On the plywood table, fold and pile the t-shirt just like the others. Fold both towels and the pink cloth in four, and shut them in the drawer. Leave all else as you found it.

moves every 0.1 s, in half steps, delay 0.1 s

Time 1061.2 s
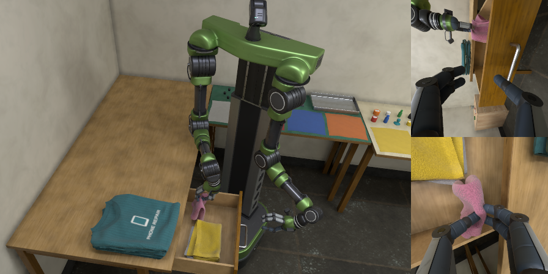C541 R509843514455589505411455509002t500494641i512514646m488512646e504787598 L588840478402517509517598498051t500534645i512467647m488467646e591787539

R487524507501500504500
R491516506
hold
hold
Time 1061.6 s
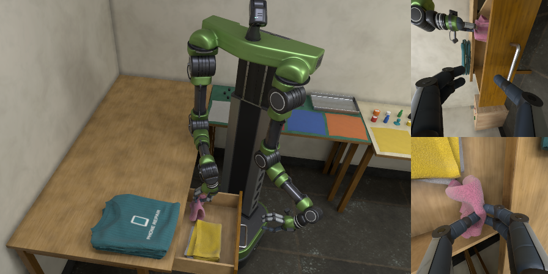C541 R508846515454588505412453509002t500494641i512514646m488512646e504787599 L588840478402517509517598498051t500534645i512467647m488467646e591787539

hold
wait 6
R505498505
R512498508
R519500513
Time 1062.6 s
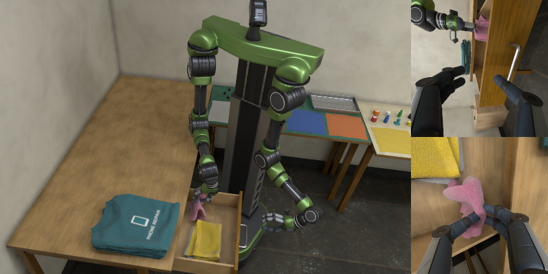C541 R508846515454588505412453509002t500494641i512514646m488512646e504787599 L588840478402517509517598498051t500534645i512467647m488467646e591787539

R523500514
R527502513
R528502509
R532506506500500498500
